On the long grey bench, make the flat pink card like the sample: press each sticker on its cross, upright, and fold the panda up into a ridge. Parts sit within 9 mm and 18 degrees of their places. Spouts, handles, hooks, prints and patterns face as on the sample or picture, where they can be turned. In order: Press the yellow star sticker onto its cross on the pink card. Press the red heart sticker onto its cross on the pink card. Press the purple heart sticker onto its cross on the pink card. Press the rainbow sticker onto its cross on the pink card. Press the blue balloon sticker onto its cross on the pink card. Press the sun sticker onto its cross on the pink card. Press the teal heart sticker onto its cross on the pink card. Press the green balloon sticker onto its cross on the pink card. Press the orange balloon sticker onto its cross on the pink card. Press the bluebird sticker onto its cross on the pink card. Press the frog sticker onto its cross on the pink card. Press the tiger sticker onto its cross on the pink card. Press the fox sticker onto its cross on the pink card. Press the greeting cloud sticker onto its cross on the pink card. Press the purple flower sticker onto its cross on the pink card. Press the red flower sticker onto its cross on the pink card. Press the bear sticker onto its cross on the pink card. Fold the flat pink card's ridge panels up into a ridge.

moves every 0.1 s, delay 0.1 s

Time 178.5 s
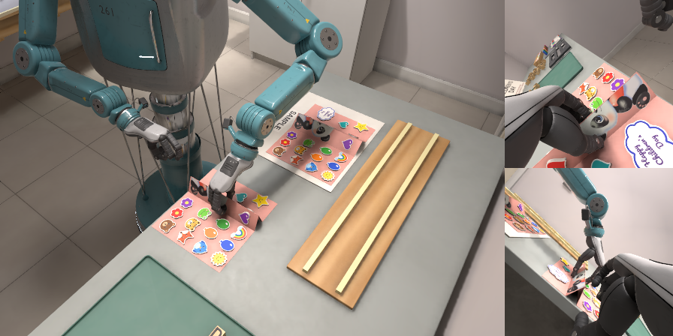C546 R449680426540587470569450448029t516516607i516577607m506543574e352645491 L484690400500600500559501580022t515467626i522431627m504431627e543626474

R498498501 L510503493
L510503493
L510503493
L511503494
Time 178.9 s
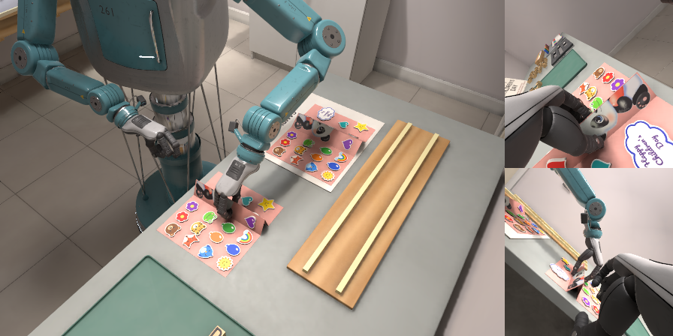C546 R448680427540587470569450448029t516516607i516577607m506543574e351645491 L488690397500600500559501580022t515467626i522431627m504431627e544624472

L510503494
L509503494
L507503496
L506503497
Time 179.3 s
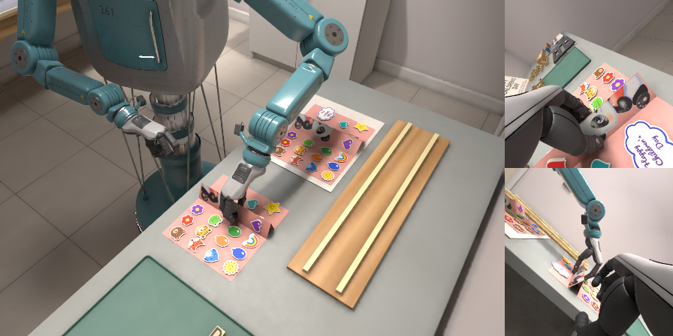C546 R448680427540587470569450448029t516516607i516577607m506543574e351645491 L491690394500600499559501580022t515467626i522431627m504430627e545622471

hold
hold
hold
Rt500494507i499506508 L502502500t499500499i500504499m500504499
Rt500490513i499511516 L502501500t500499500i500501500m500501500
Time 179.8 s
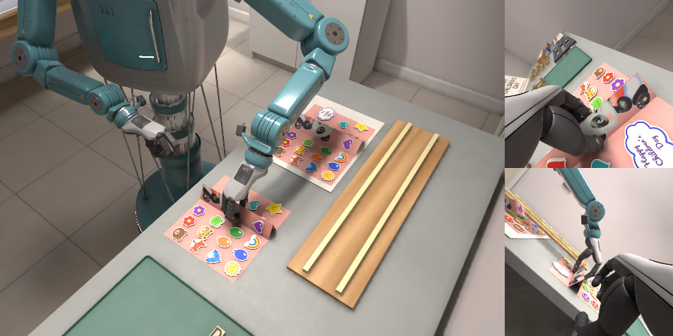C546 R448680427540587470569450448029t516516607i516578607m506543574e351645491 L492690394500600500559501580022t515467626i522431627m504430627e546622470

Rt500486516i500512516 L501500500t500501500i500499500m500499500
Rt499483511i500516510 Li500497500m500497500
Rt500483504i500515502 L500498500t500501500i500497500m500497500
Ri500512499 L500497500500501500500t500502500i500497500m500497500
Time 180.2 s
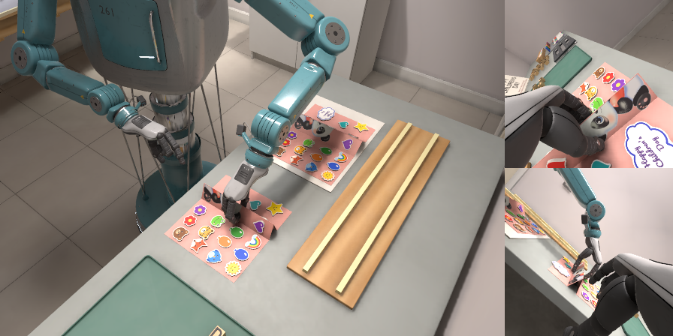C546 R448680427540587470569450448057t515498624i515598626m506543574e351645491 L493690394500600500559500581026t515470626i522429627m504429627e546621470

Rt500493499 L500496500t500510499i500494499m500493499
Rt500496499 L500495500t500516497i499489498m500489497
L500495500t501522497i499484498m500487498
L500495500t501520498i499485499m500486499
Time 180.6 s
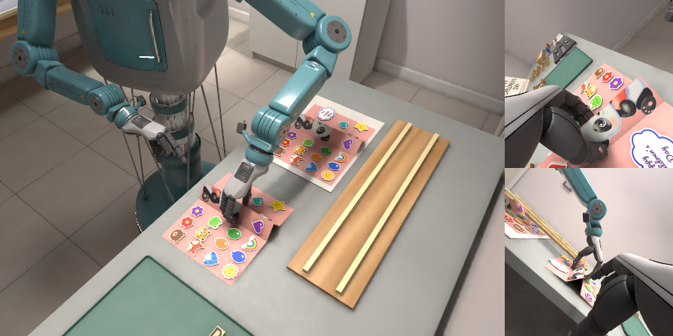C546 R448680427540587470569450448071t515488623i515605624m506543574e351645491 L493688394500600500560500580047t515482624i522420625m504419626e547620470

L500494500t500516500i500486500m500485500
L500492500t500513501i500486501m500484500
L499487501t500512501i500487500m500485500
L497481502t500512499i500491499
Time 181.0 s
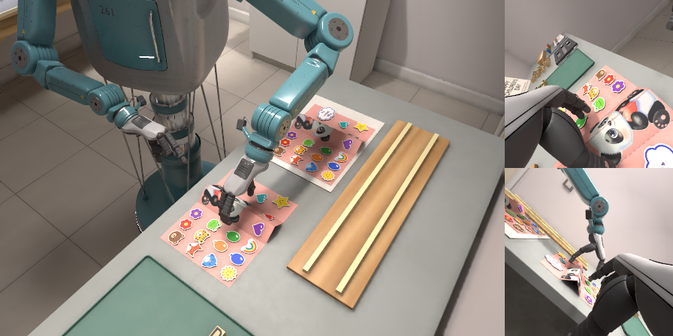C546 R448680427540587470569450448072t515488623i515606624m506543574e351645491 L493685394500600500560500580088t515503624i521400625m504400626e548619470

L495472504
L494464504
L493461505
L494463505
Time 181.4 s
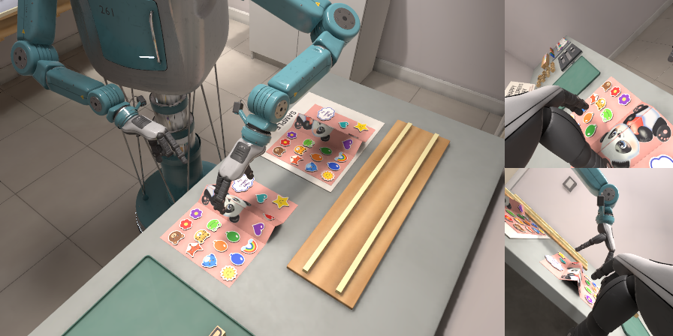C546 R448680427540587470569450448072t515488623i515606624m506543574e351645491 L490672396500600500560500580096t515512623i521394624m504393626e551613469

L495471503
L497481502
L499491501
L500497500
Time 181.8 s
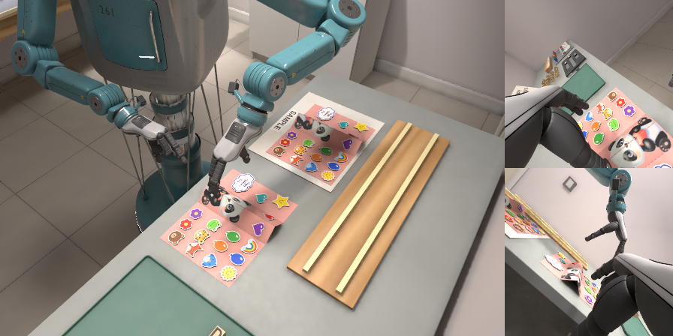C546 R448680427540587470569450448072t515488623i515606624m506543574e351645491 L489661397500600500560500580096t515513623i521394624m504393626e553608469

hold
hold
hold
hold
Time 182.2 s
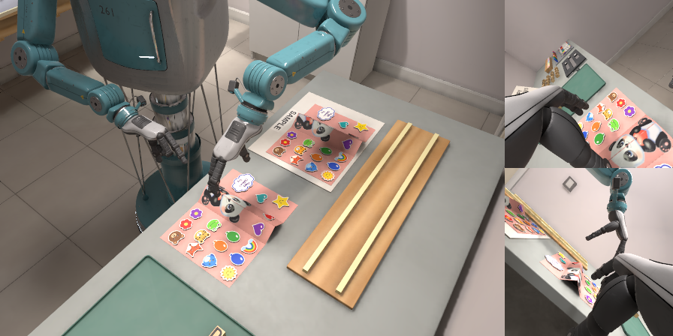C546 R448680427540587470569450448072t515488623i515606624m506543574e351645491 L489661397500600500560500580096t515513623i521394624m504393626e553607468

hold
hold
hold
hold
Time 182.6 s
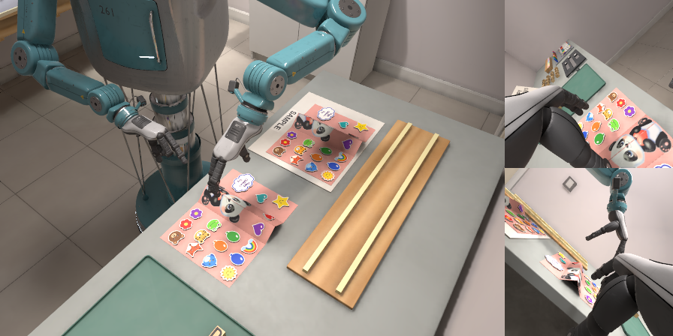C546 R448680427540587470569450448072t515488623i515606624m506543574e351645491 L489661397500600500560500580096t515513623i521394624m504393626e553608468

hold
hold
hold
hold
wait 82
done
